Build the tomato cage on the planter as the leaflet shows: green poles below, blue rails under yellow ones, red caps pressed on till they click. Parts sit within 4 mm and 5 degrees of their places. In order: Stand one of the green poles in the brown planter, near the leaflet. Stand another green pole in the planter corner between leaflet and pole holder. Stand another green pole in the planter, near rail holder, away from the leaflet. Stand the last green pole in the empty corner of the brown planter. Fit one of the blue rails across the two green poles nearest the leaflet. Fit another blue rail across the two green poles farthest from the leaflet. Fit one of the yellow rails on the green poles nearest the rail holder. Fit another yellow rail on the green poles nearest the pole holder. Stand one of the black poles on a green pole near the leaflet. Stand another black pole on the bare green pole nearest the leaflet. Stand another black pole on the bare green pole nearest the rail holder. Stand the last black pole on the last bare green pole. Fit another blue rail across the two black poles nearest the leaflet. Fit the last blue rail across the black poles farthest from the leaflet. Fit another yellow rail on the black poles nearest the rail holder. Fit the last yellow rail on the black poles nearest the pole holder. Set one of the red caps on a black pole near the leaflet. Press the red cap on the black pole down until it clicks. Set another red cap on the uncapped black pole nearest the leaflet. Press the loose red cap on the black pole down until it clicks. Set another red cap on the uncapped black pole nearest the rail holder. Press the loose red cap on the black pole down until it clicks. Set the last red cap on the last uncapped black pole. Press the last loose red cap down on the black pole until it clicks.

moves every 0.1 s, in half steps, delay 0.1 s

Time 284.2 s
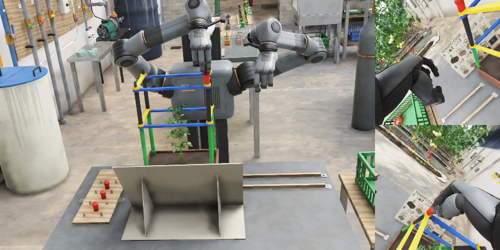C524 R510597588503599490496490401000t517543622i524555625m506549623r487541563e432593645 L559626600500600500527500596014t517475607i526432609m506457575r487460567e626615680

R502540490
Rt500502499
hold
hold
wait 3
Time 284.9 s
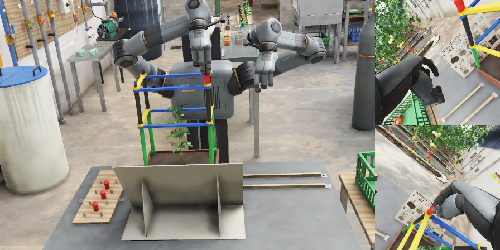C524 R510597588503599490496490401000t518544622i524557625m506548623r487541563e432593645 L559626600500600500527500596014t517475607i526432609m506457575r487460567e626615680

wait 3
R502514490
R496490493t500497501i500498499m500504501r500499501
R472472500t499487502i501508500m500515502r500499502e490488516
R442462514500502500500t499479501i501515500m500523502r500499503
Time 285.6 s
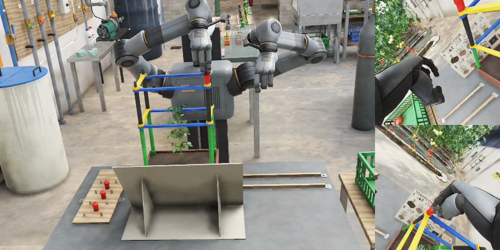C524 R510597587502600492496493400000t518543622i524555625m506549624r487541563e433593645 L559626600500600500527500596014t517475607i526432609m506457575r487460567e626615680

R414472527500504500500t499479501i502517500m500519500r500500503
R399490529500504500500i501512500m500513499
R397504526500504500500t500494500
R398510524501504502500e418520542
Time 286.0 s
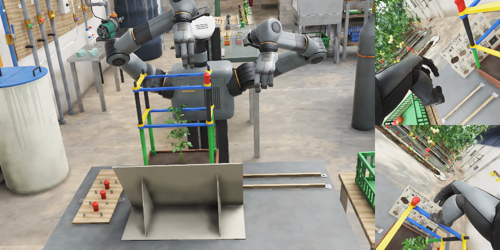C524 R493591592502600492494492401034t517521624i526572625m506571625r487540567e422593650 L559626600500600500527500596014t517475607i526432609m506457575r487460567e626615680

R398512527501504502500e423520548
R399512529503504500500e427524550
R398512527503504500500e432528553
R398514524500504500500e437530559
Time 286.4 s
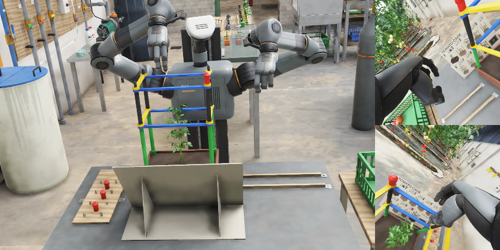C524 R471593597501600492491492401038t517520624i526574625m506574624r487540567e404598661 L559626600500600500527500596014t517475607i526432609m506457575r487460567e626615680

R398516524501504502500e443532565
R398516524501504502500e449530568
R398516524503504500500e455530571
R398518521502504499500
